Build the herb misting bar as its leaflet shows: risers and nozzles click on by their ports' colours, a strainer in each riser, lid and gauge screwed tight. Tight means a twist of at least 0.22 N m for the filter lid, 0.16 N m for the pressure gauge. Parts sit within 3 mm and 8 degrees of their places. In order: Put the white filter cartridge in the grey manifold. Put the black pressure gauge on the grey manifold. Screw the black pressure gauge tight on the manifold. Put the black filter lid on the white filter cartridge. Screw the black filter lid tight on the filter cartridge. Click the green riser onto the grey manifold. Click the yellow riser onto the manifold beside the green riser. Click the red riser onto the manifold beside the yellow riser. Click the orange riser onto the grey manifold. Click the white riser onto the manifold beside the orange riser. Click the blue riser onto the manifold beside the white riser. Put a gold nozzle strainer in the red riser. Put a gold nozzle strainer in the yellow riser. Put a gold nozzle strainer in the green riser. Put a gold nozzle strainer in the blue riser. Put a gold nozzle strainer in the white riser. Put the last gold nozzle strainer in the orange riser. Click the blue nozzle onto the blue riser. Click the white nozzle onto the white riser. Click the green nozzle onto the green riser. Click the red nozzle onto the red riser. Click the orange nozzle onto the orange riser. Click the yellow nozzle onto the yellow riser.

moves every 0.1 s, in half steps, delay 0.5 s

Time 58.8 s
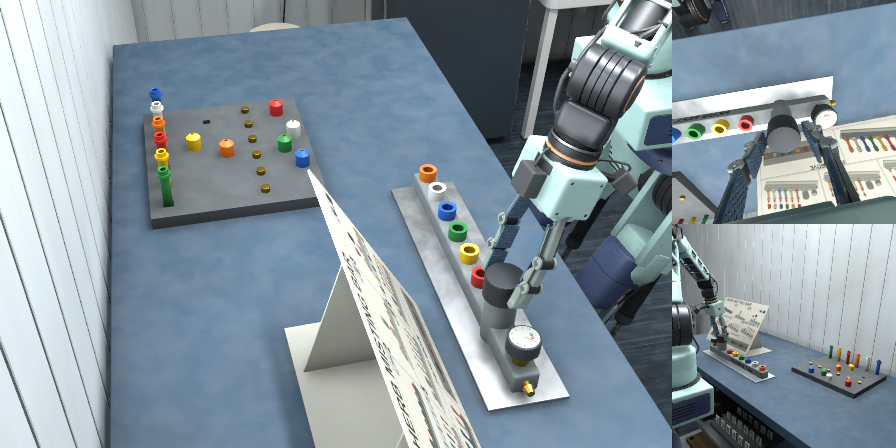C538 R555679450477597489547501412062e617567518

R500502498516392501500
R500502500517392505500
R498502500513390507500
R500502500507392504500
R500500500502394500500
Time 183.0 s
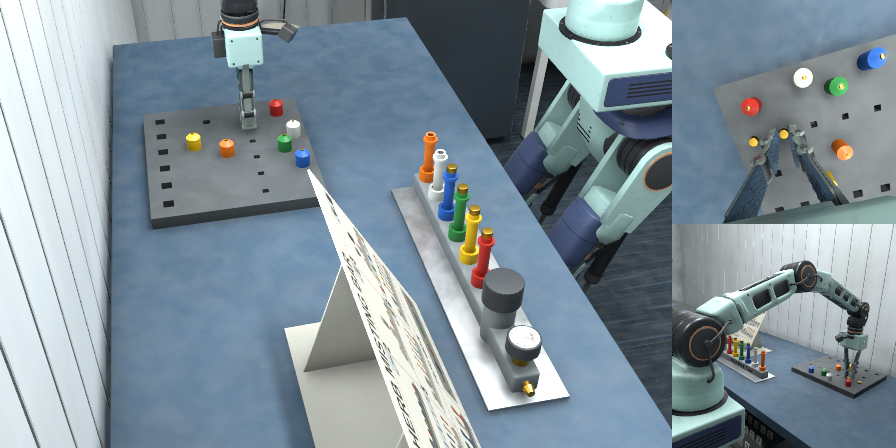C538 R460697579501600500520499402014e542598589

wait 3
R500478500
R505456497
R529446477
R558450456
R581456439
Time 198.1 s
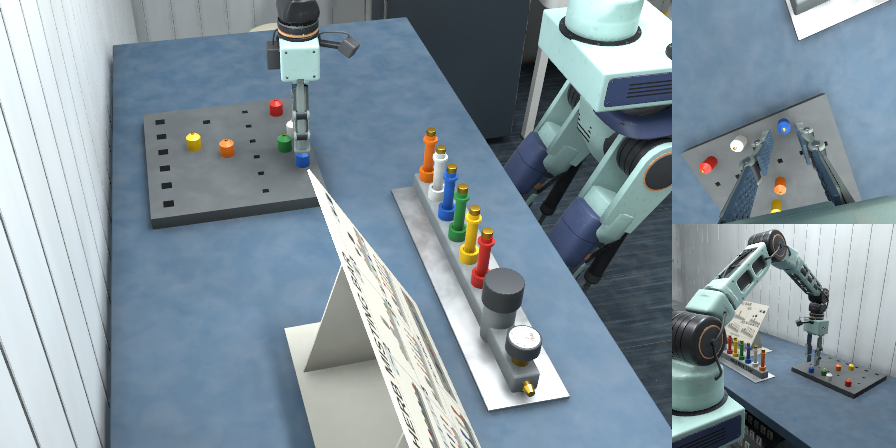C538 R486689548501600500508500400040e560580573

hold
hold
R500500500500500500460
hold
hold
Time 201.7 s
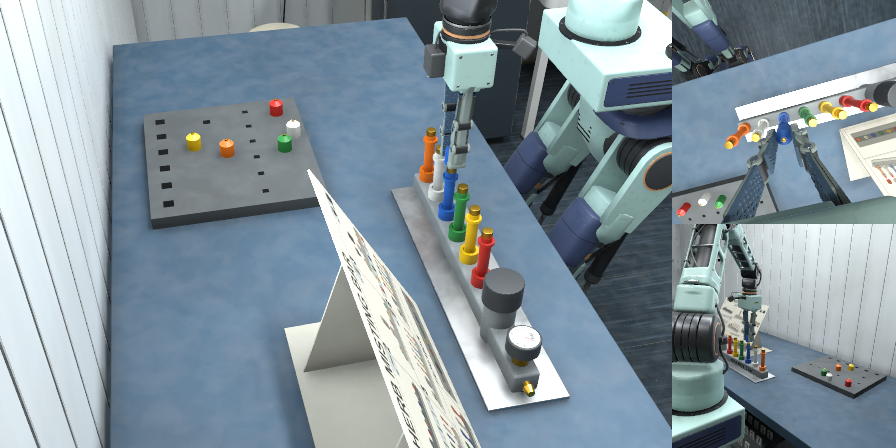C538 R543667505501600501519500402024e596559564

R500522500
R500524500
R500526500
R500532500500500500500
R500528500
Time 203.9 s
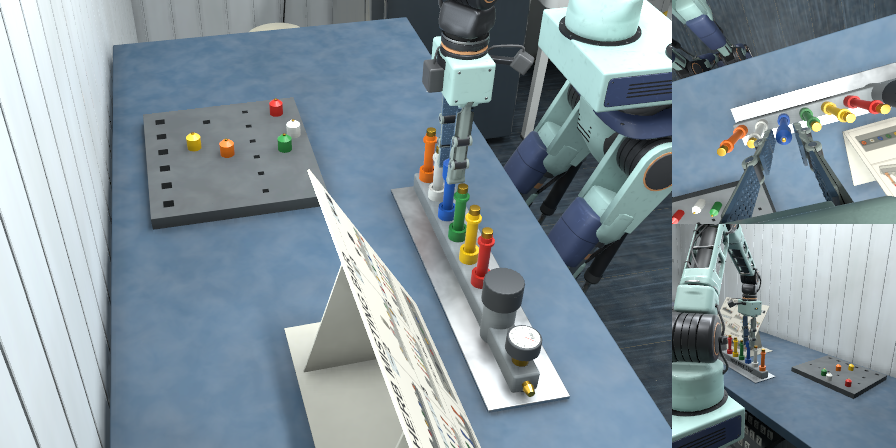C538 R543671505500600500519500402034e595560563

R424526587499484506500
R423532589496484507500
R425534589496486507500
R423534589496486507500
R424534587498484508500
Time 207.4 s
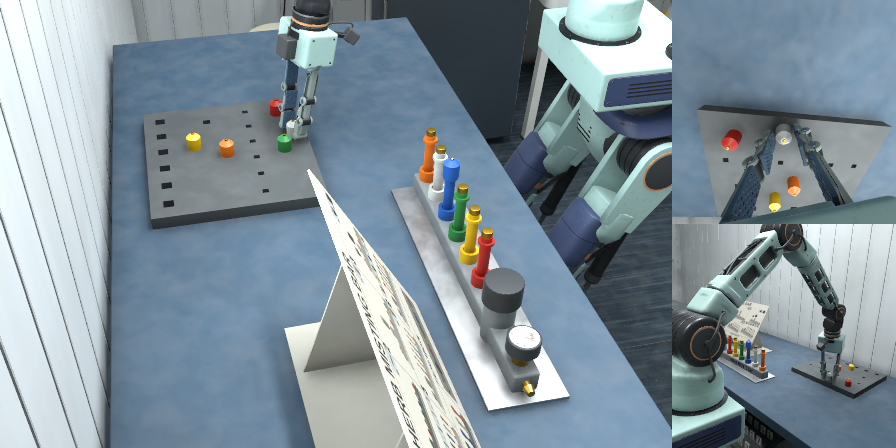C538 R481696571484598488556499417024e560571591

R502482498
R509462494
R530454473500504500500
R554458452500508500500
R570460434500510500500
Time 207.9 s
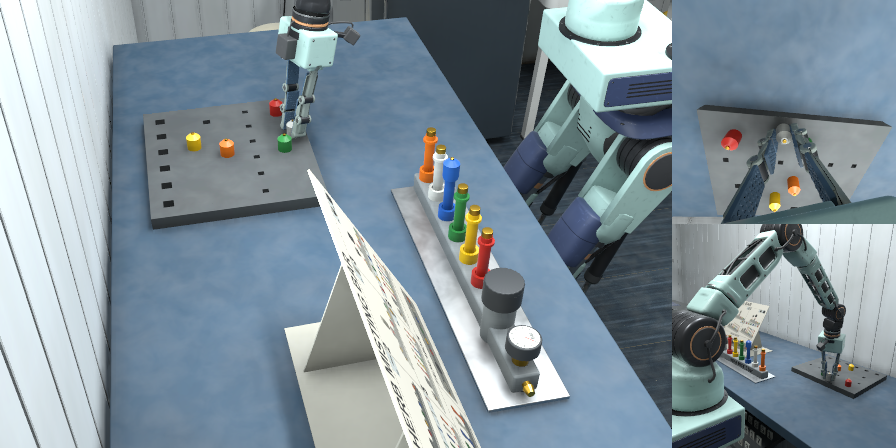C538 R481696571484598488556499417023e560571591

R579460428500510498500
R582460426500510498500
R582462426500510498500
R582462424500510498500
R582462424500512498500
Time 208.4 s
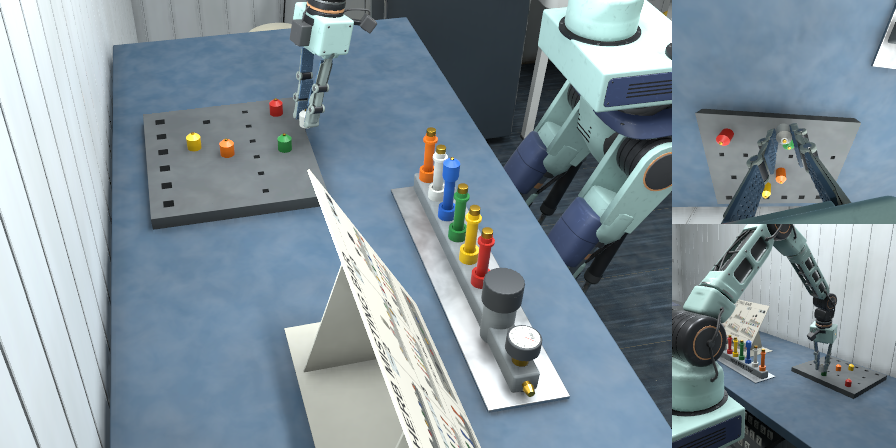C538 R494684560482598489551499414023e571562588

R584462425500512498500
R582462426500510500500
R580462426500510500500
R580464426500512498500
R572472435500510498500
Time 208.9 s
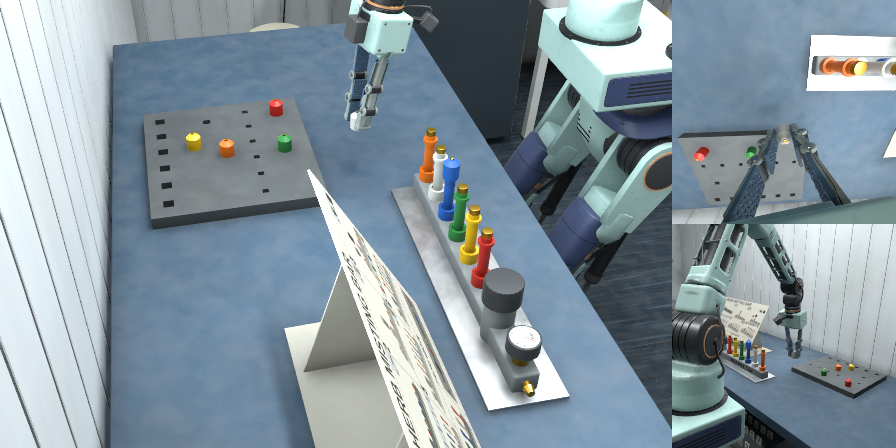C538 R514674542482598491543500410023e590553581

R559482446498508498500
R535502468
R515518487
R503518496500500500500
hold
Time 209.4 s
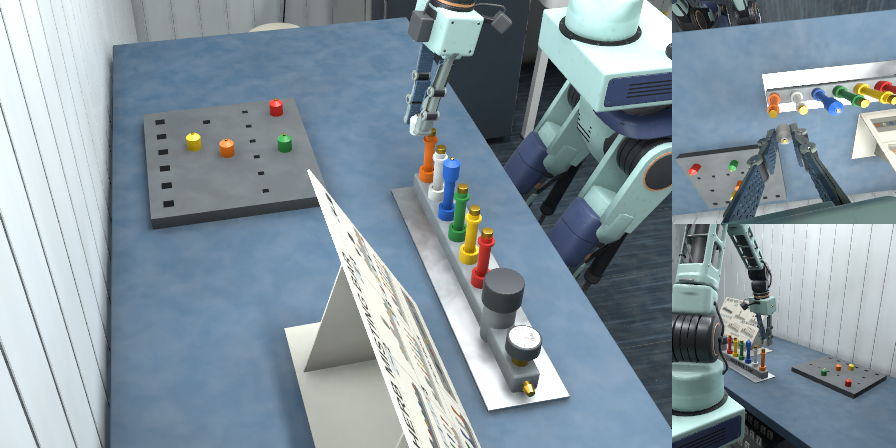C538 R538664521481598494533501406023e604550579

hold
hold
R500506500
R500514500
R500518498
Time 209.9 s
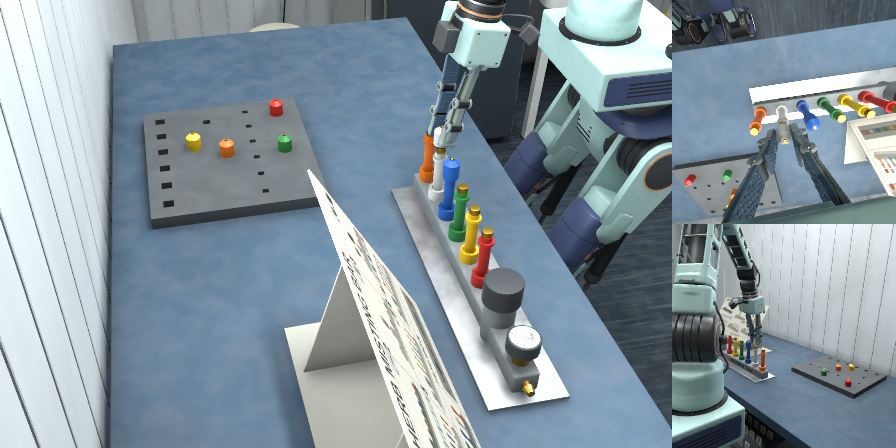C538 R541666518481598494532500405023e605550577

R500520498
R500522500
R500524500
R500526500
R500532500
R500530500
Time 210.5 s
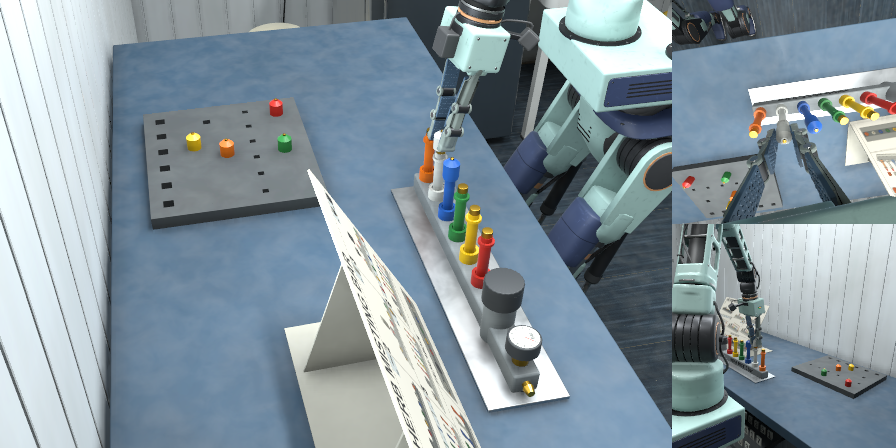C538 R541669518481598494532500405023e604551575

R502522500
hold
hold
R500510500
R500500500
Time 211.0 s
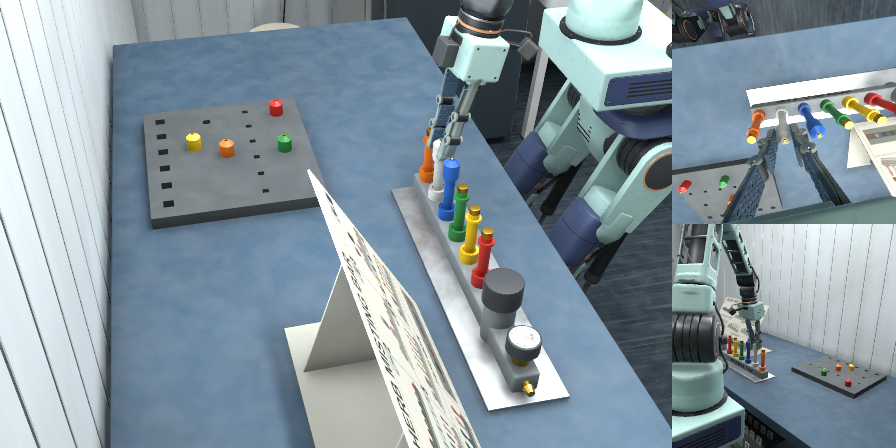C538 R541672518480598493532500405024e603552574

R502498500
R502498500500500498510
hold
hold
R498498500
hold
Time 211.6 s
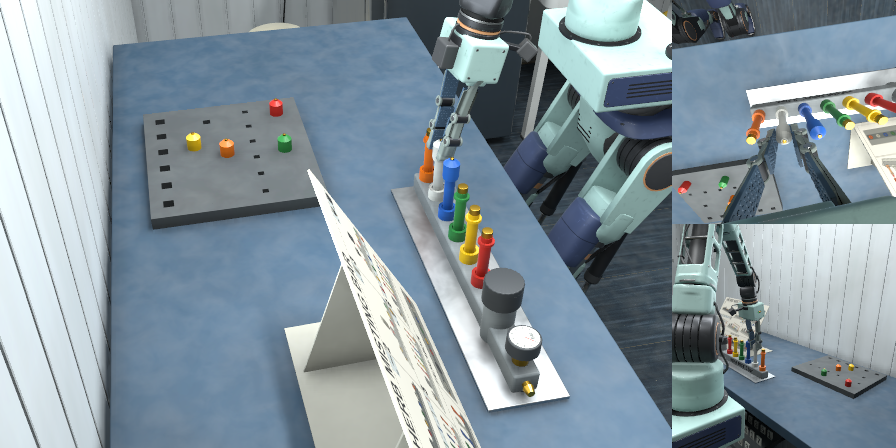C538 R541672518481598494532500405024e604552574

hold
hold
R500478500
R497452504
R481434515
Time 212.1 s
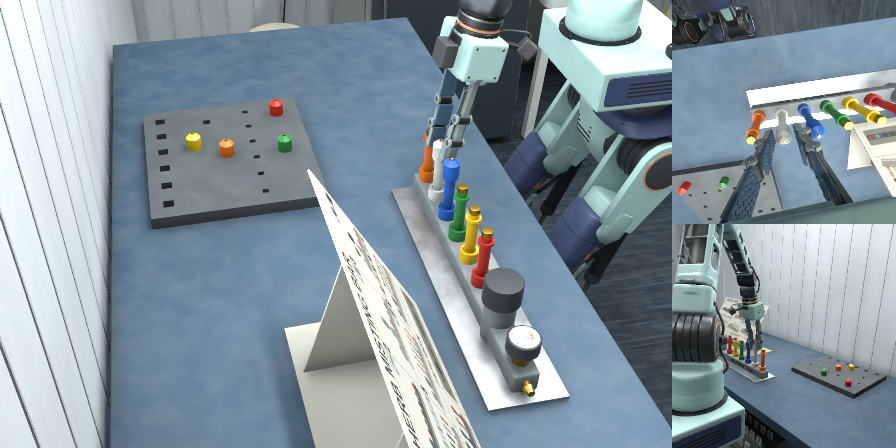C538 R541672518482598494532500405034e603552574

R462436529500502500506
R436470545
R422510556500504500500e473508495
R413536560500506500500
R415538559500506502500
R415538561
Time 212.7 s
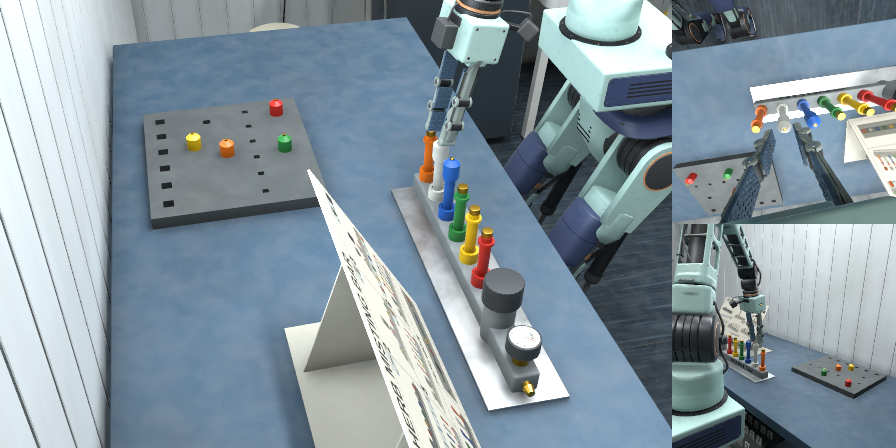C538 R538661520481598494532500405034e605549580

R415538561502504502500
R415538559500506500500
R415538561500506502500
R415538561500506502500
R417538559
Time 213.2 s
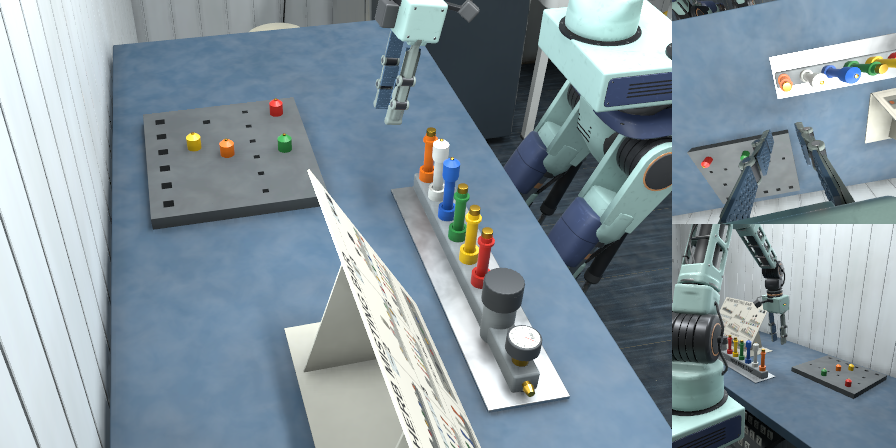C538 R516665535481598494527500404040e593553578

R422538556500504502500
R432538548500506502500
R453536530
R478532510
R494518501
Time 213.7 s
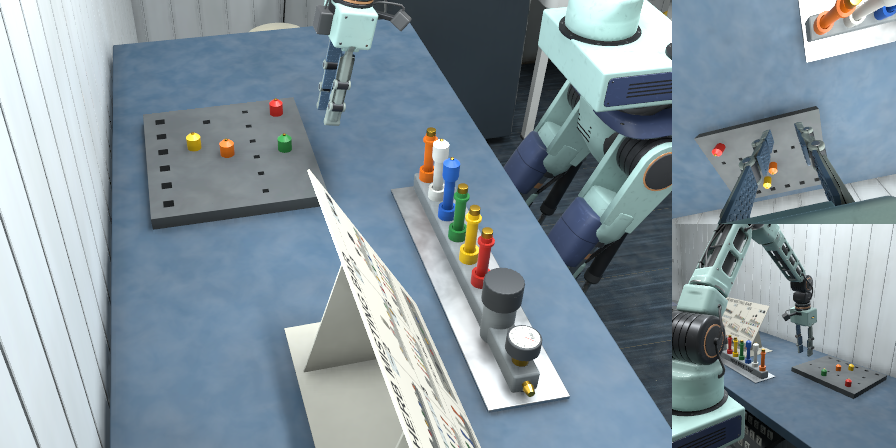C538 R491677553481598495523499403040e576562579

R498506500
hold
R500500500
R500502500
R498514500
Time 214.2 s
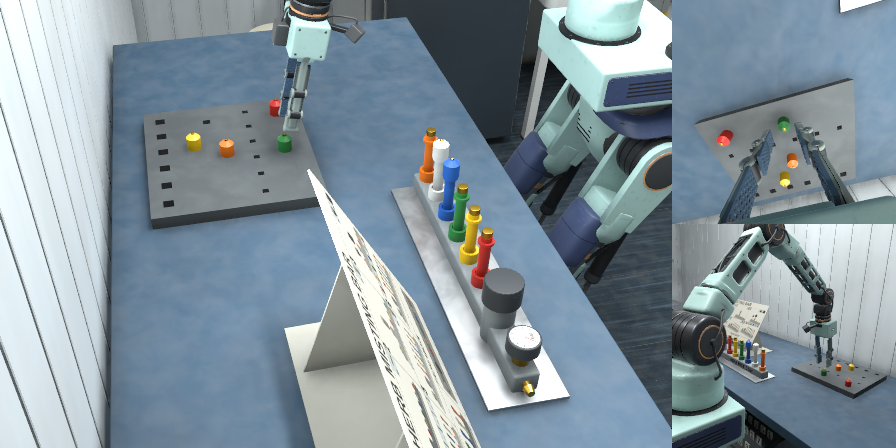C538 R480686560481598495520499402040e566569579

R494528499
R492536498
R492538498
R494532499
R496520499
R498508500
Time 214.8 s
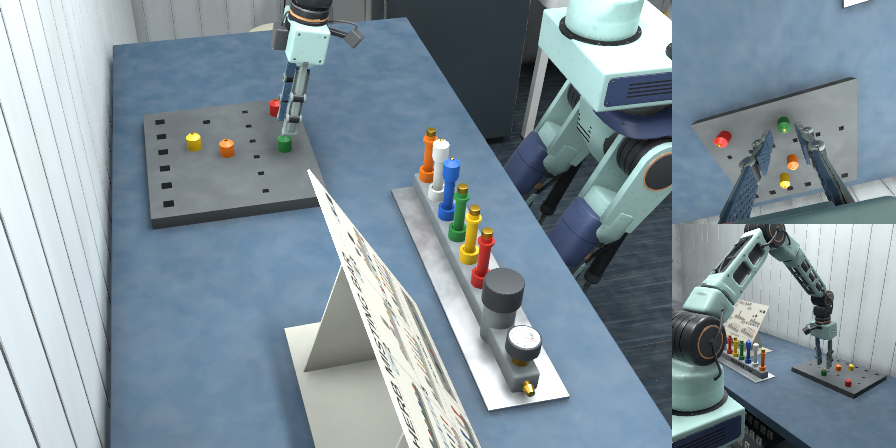C538 R479689560481598495520499402040e565571579

hold
hold
R500500498500500500460
hold
hold
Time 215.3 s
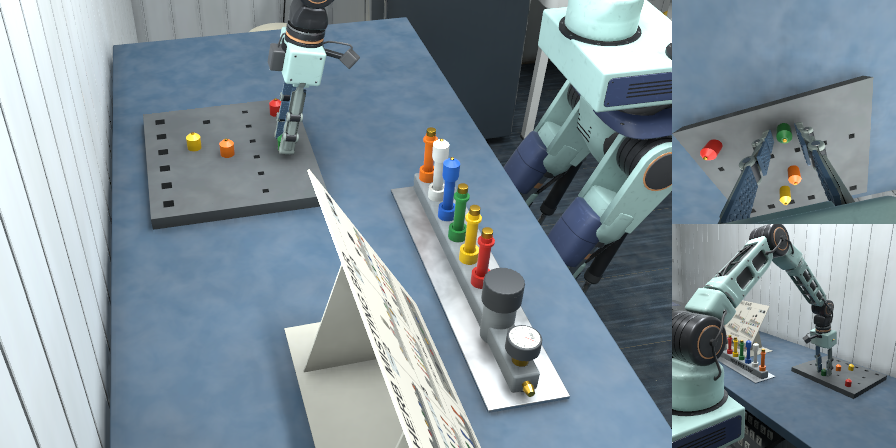C538 R478696560481598495520499402040e561575578

hold
hold
hold
hold
hold
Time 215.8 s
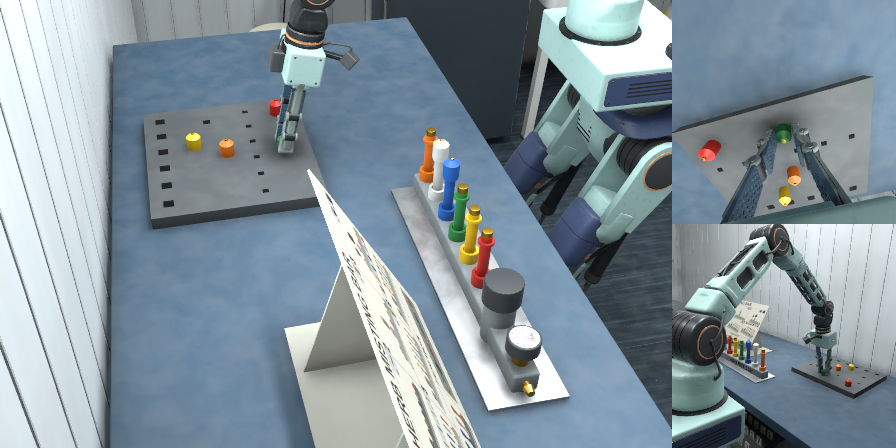C538 R478696560481598495520499402024e561575578

R502482498
R510462492
R530454469
R553458447502504500500
R571460428502506500500
R581462420
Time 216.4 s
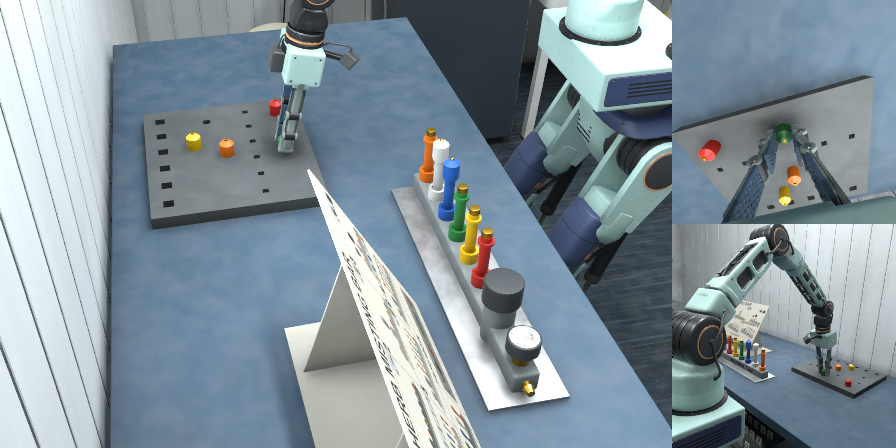C538 R478695559480598495520499402024e562574578

R583464420500504498500
R581464418500506498500
R581464418500506498500
R583466419500506500500
R583464419500504500500
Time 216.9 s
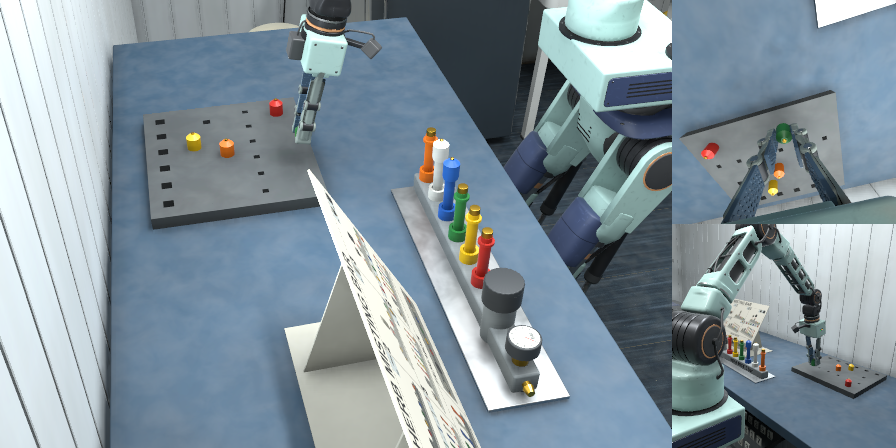C538 R491684547480598496518500402024e576565572

R581464418500504498500e557490479
R581464418500506498500
R581464418
R581464420500504500500
R579466422498506500500
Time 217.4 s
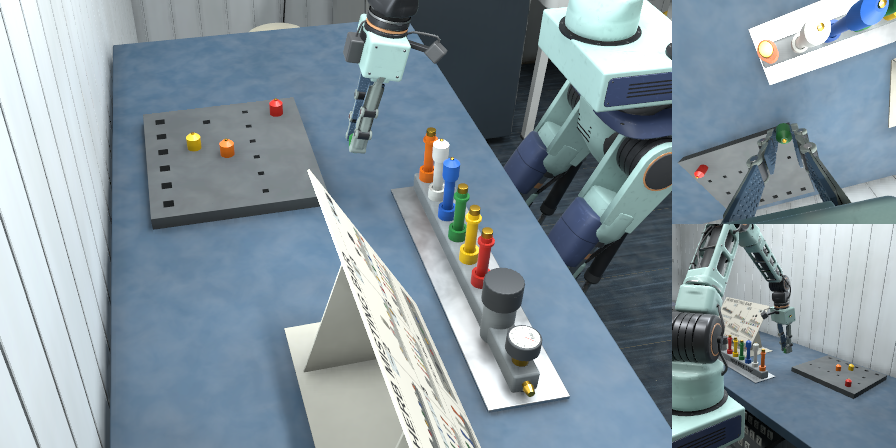C538 R516673522479598498513501401024e593559566

R571482430
R556502444500502498500
R531518467
R513526488
R502518498
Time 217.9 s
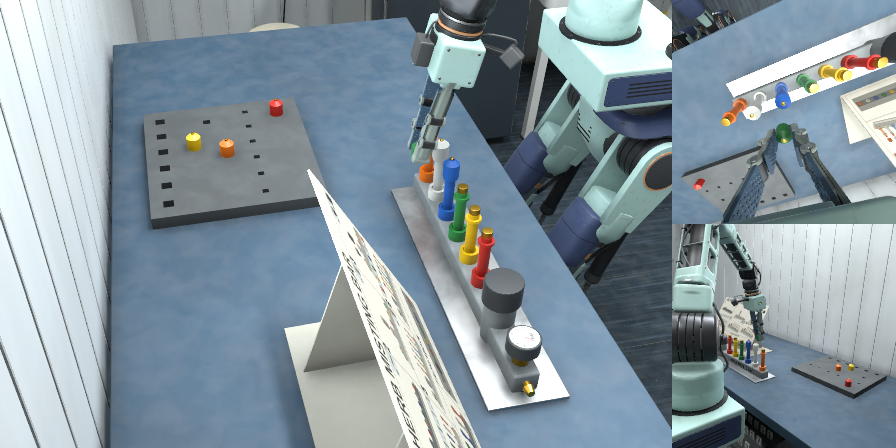C538 R538663500479598499507501400024e606558561

hold
hold
hold
R498506500
R498514500
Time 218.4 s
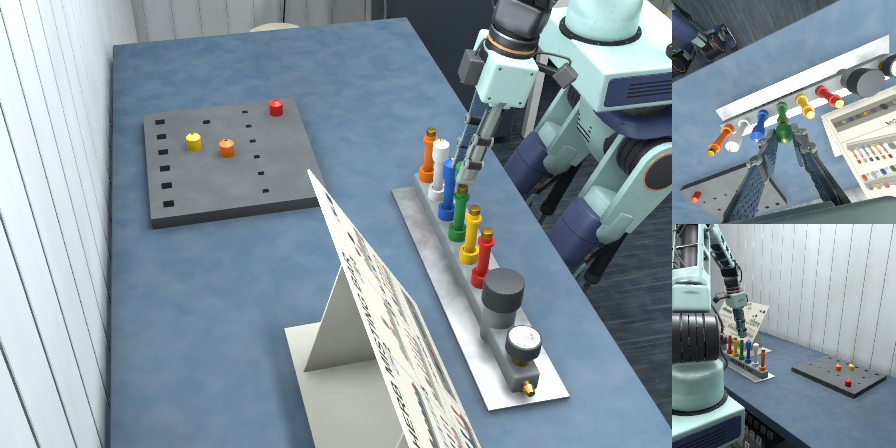C538 R546666492480598500506501400024e609561557

R500520500
R500520500
R500522500
R500524500
R500528500
R500536500
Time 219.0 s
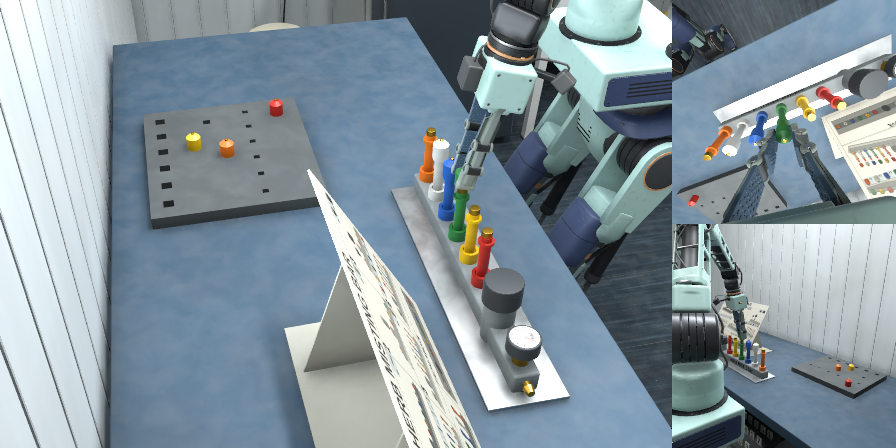C538 R546669492480598500507501400024e609562556

R500534500
R500534500
hold
hold
R500534500
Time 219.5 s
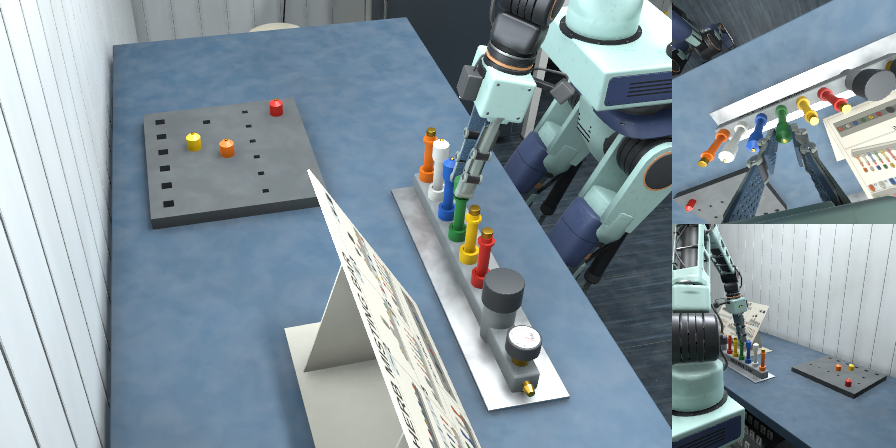C538 R546671492479598499507500400024e608562555

R500536500
R500534500
R500528500
hold
hold
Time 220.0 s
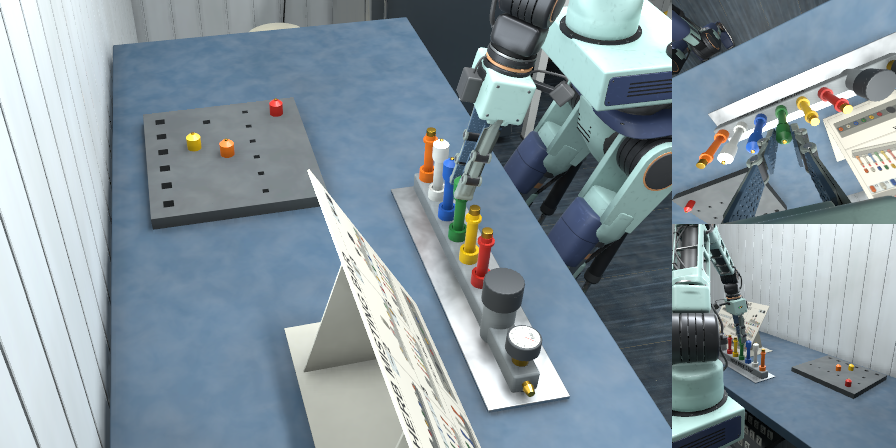C538 R546672492479598499507500400024e608563554

R500512500
R500500500
R500498500
R500498500500500500510
hold
hold
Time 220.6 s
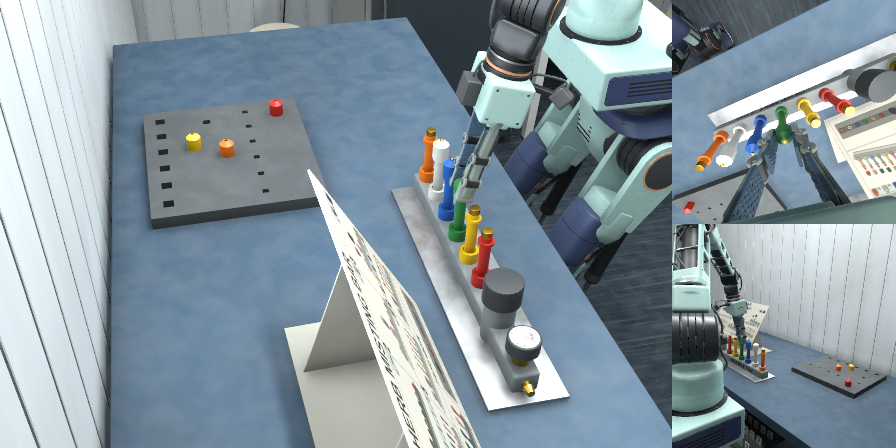C538 R546673492479598499507500400024e608563554

hold
hold
hold
R500478500
R497454504
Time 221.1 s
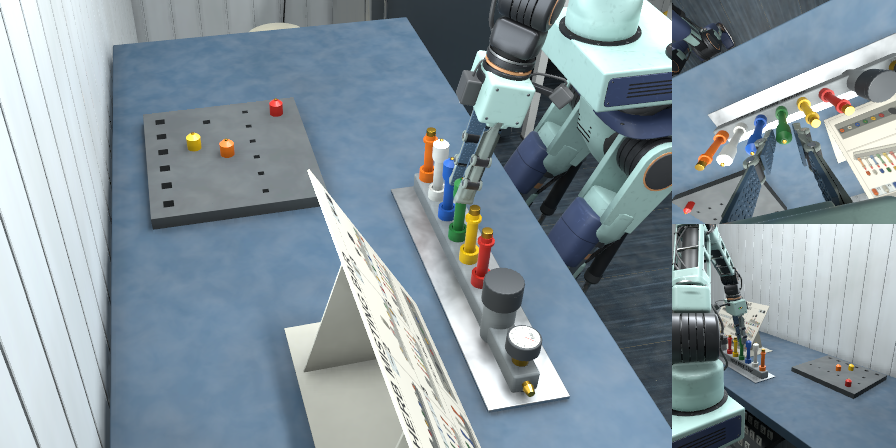C538 R546673492479598499507501400034e608562555

R489434516
R475430536500500498506
R453458564501498496500
R434496587501496494500
R426520596502496492500
R423526599501496494500e463498521
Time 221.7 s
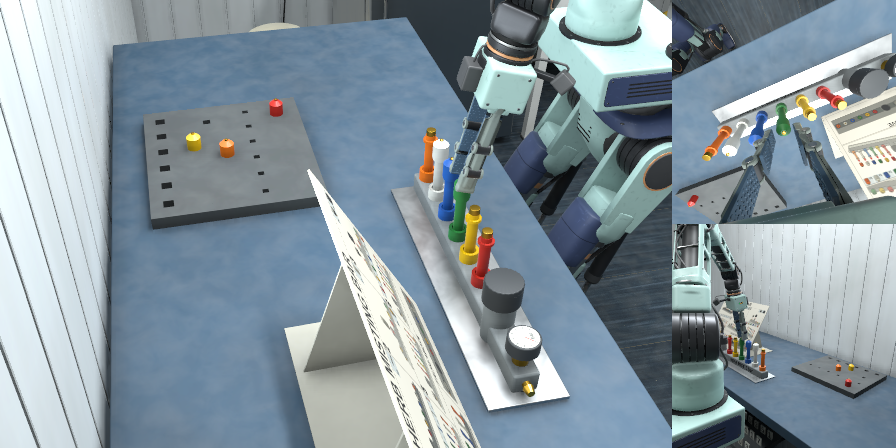C538 R545664494479598499507500400034e609559558

R425526600501496494500
R428526596501496494500
R428528598501496494500
R428528598503496494500
R426528598503496494500
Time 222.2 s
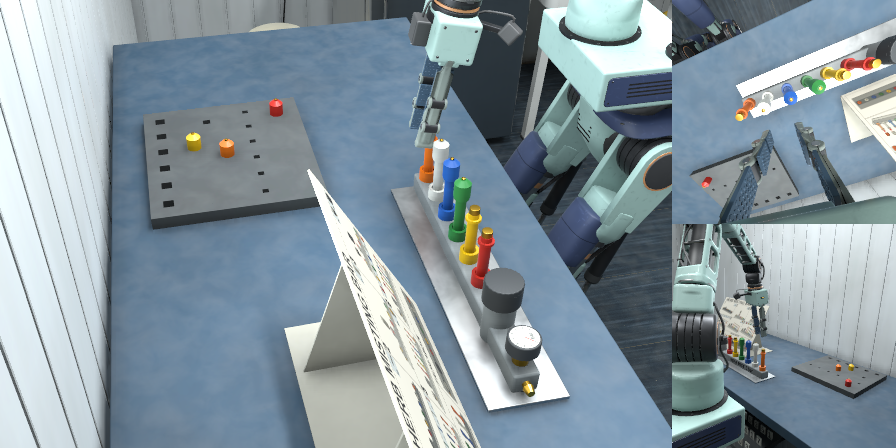C538 R526662519485599499510500401040e601555568

R426526598501496496500
R425526599501496496500
R428526596501496494500
R426528596501496494500
R426528598501496494500
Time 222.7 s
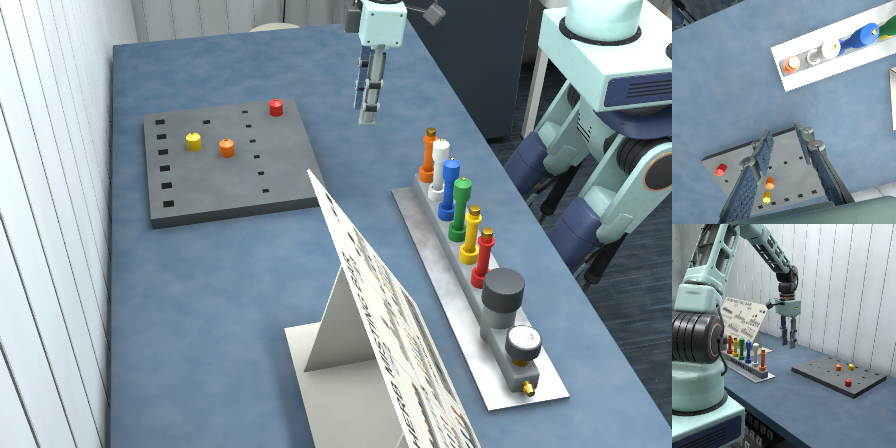C538 R508669543491600499514500401040e586558574

R428526598501496496500
R429526594503496496500
R436526585503496496500
R448528569501498496500
R469530543
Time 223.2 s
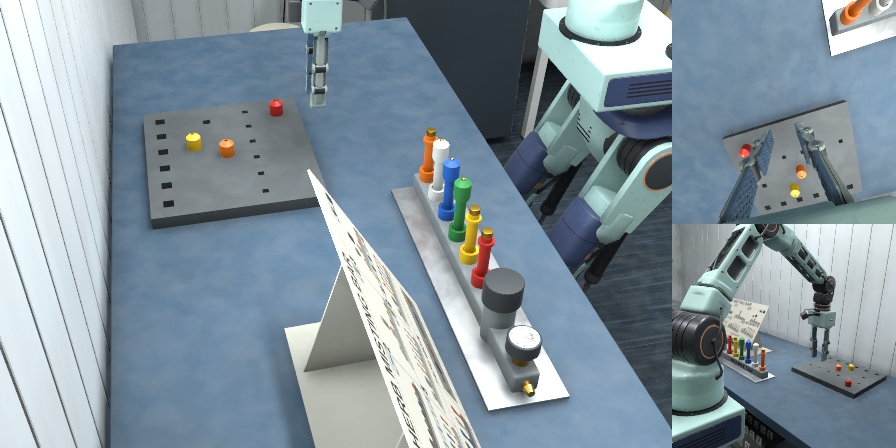C538 R485677572498600499518499402040e568567581

R487530516
R498518502
hold
hold
hold
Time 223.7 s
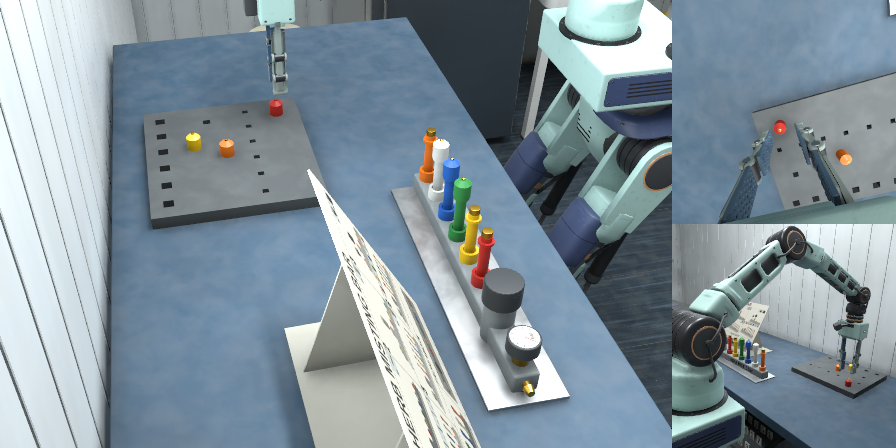C538 R472684590502600499520499402040e553579590

hold
hold
R500514500e498508491
R500530500
R500538498
R498536500
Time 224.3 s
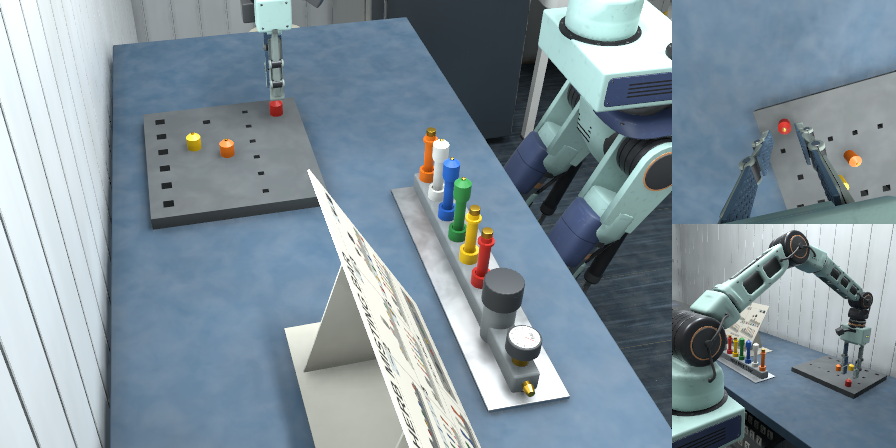C538 R472686590501600499520499402040e552580590

R500530500
R500522500
R500512500
hold
hold
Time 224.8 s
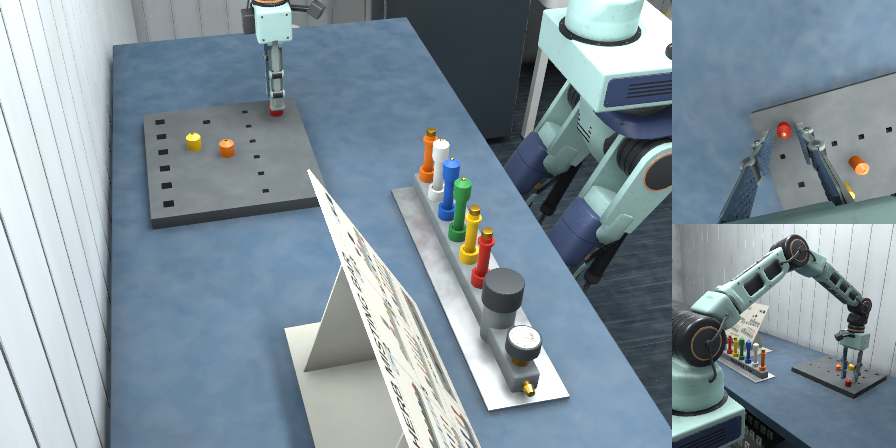C538 R472693590501600500520499402040e550584589

R500498500500498500460
hold
R500500500500500500500
hold
hold
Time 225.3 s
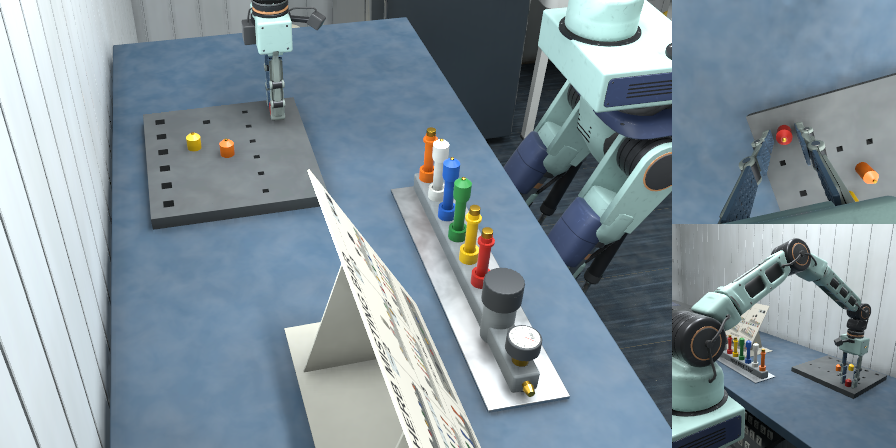C538 R472697590501600499520499402040e549585589

hold
hold
hold
R503480494
R509460485
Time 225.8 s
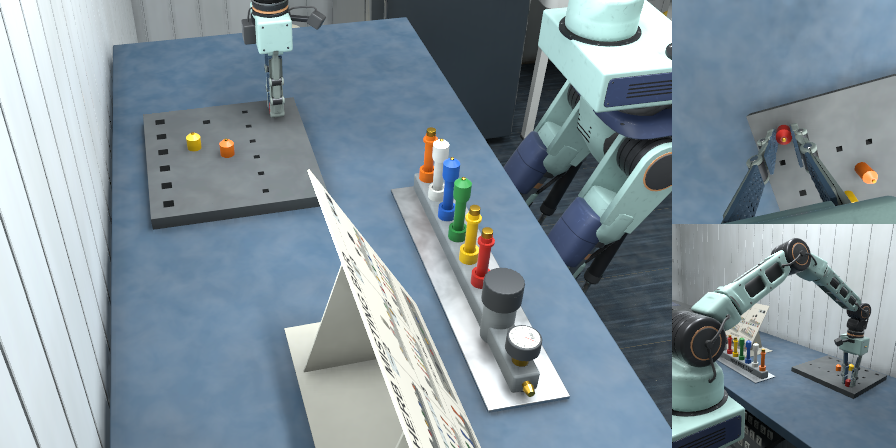C538 R472696590501600499521499402024e549585589

R527458458
R546468430
R559472408
R565474397
R566476393
R565478397
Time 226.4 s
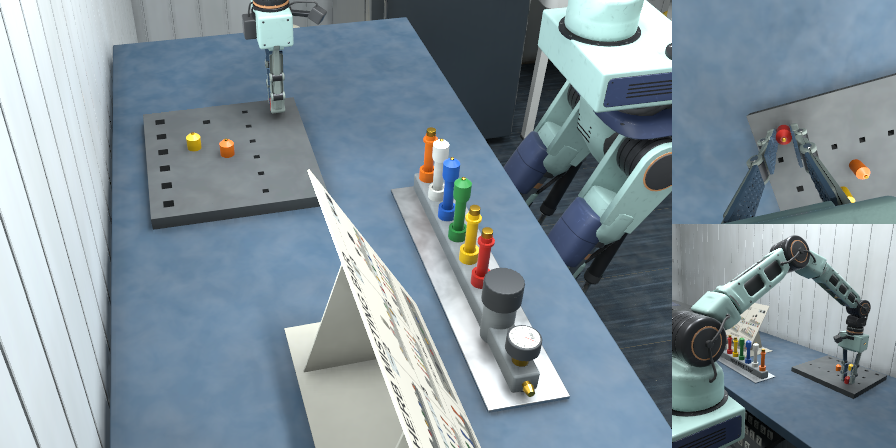C538 R473691588501600499520499402024e553580587

R566476395
R567476395e549482459
R567478395500502498500e549488459
R566478395e546490464
R565476397e541492467
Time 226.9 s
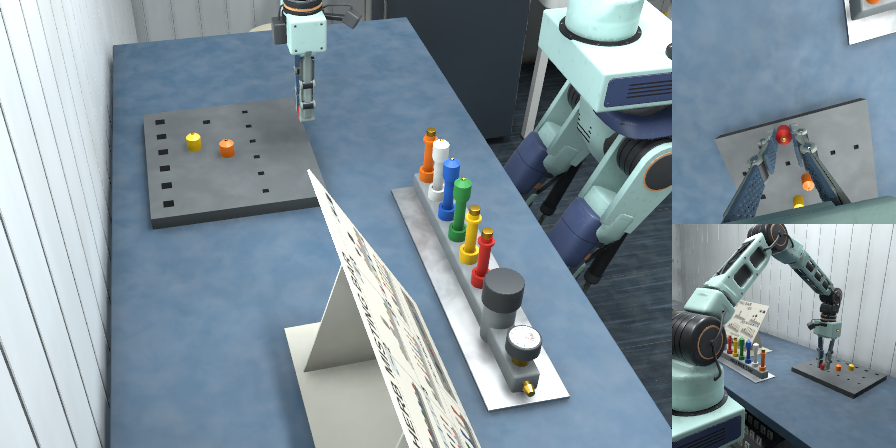C538 R490684561500600500521500402024e567570576

R566476395498500500500e541496467
R566476395
R567476397
R566476395
R566478395
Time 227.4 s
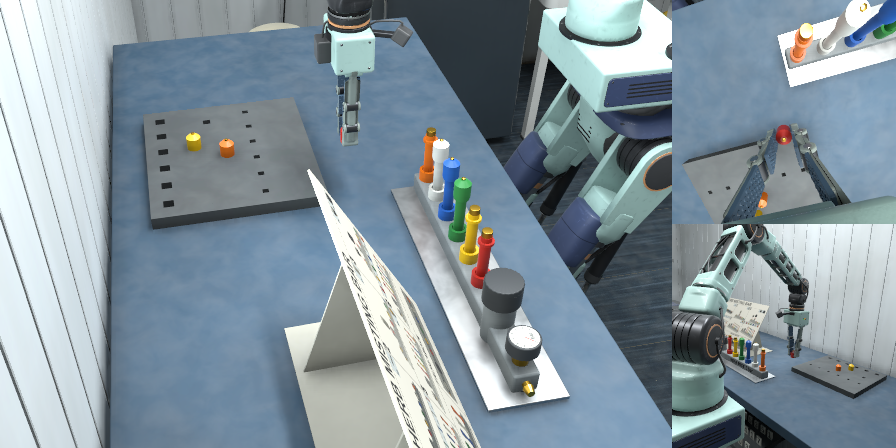C538 R510677530501600501520501402024e580567565

R567478395
R567476395
R565476397
R565478399
R559484408
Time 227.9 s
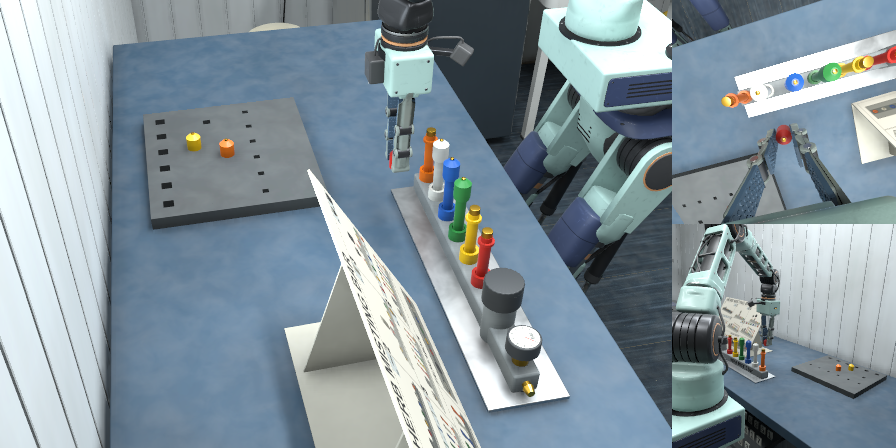C538 R528670501501600501520501402024e590569556

R550490422
R530508451
R512522478
R503518494
R500506500
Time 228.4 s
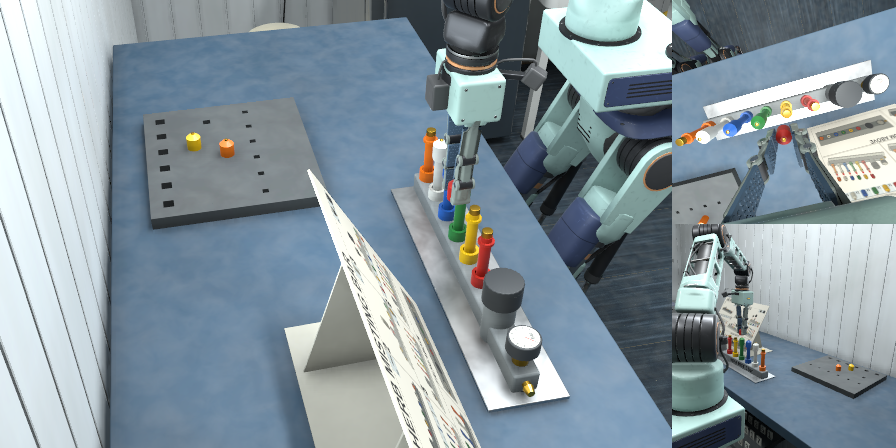C538 R546664474500600501520501402024e596577544

hold
R498500502500502500500
hold
R500500500
hold
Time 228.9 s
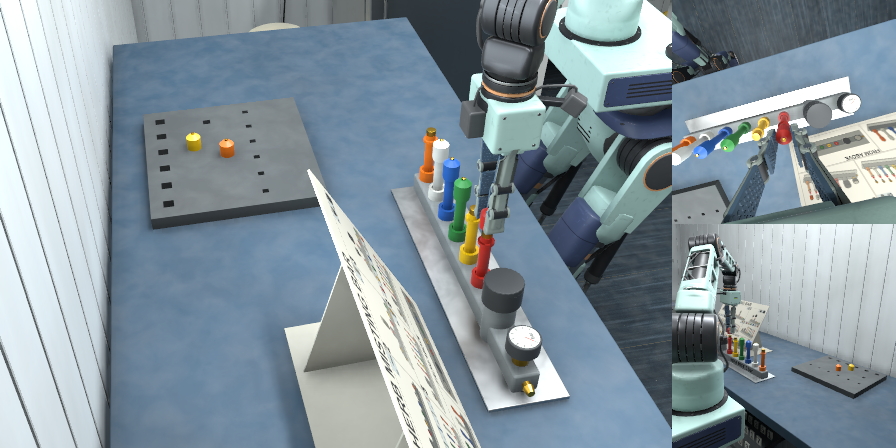C538 R550667467501600500520500402024e596582540

R500506500
R500514500
R500520500
R500522500
R500524500
R500526500
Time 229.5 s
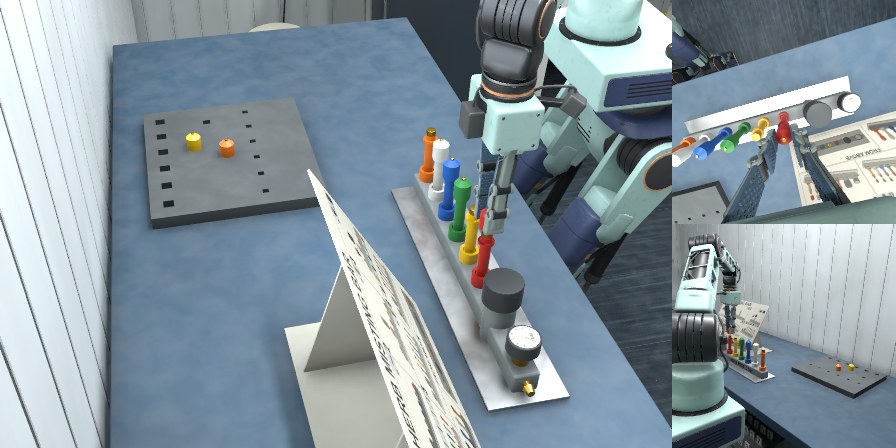C538 R550667467501600500519500402024e596582540

R500532500
R500538500
hold
R500528500
hold
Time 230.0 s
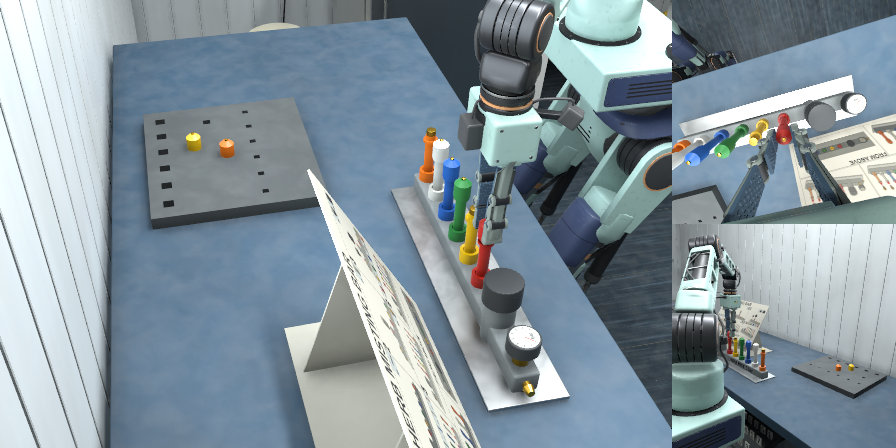C538 R550671467500600500519500402024e596583540

hold
R500512500
R500500500
R500498500
R500496500500500500510
hold
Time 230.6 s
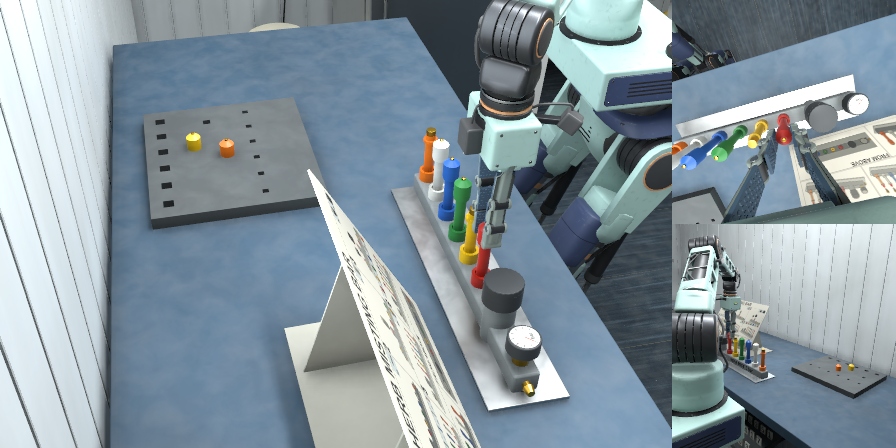C538 R550673467500600500519500402023e596584539

hold
hold
hold
hold
R500478500
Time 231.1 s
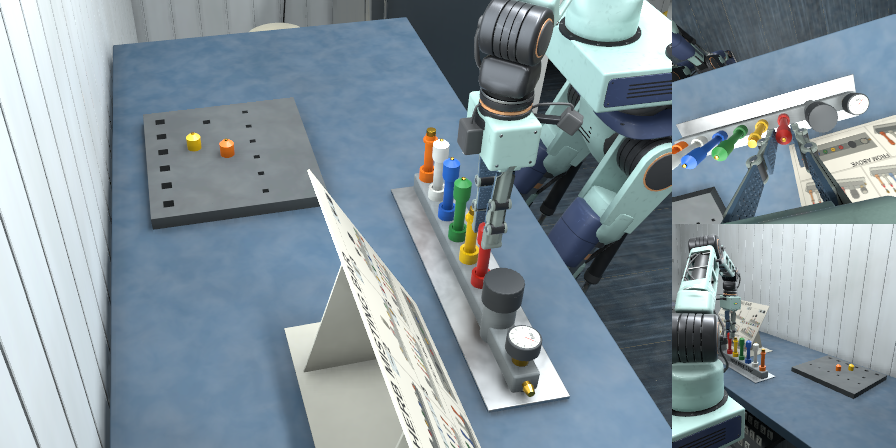C538 R550672467500600500519500402034e596583540

R497452504
R482430519e499480514
R462430537500500500506
R437460559500498502500
R415498579499500504500
R407522588501500506500
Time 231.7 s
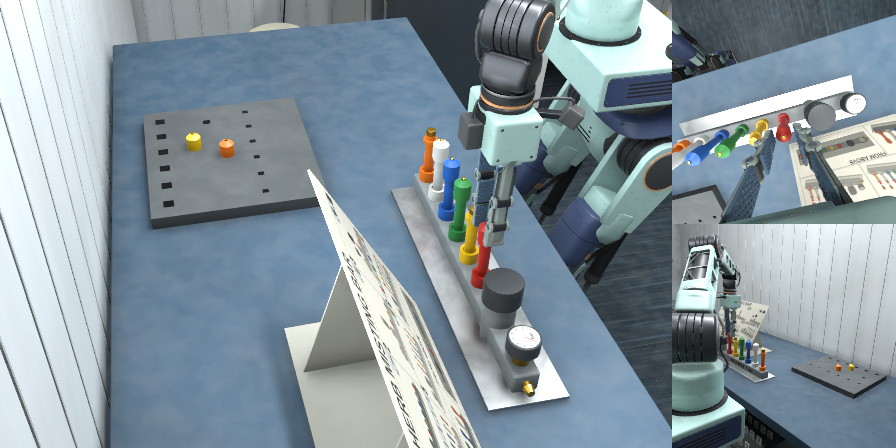C538 R550665468500600500519500402034e596581541

R405526589501500506500
R407526588499500506500
R407526590499500506500
R407526590498500508500
R407526588498500508500
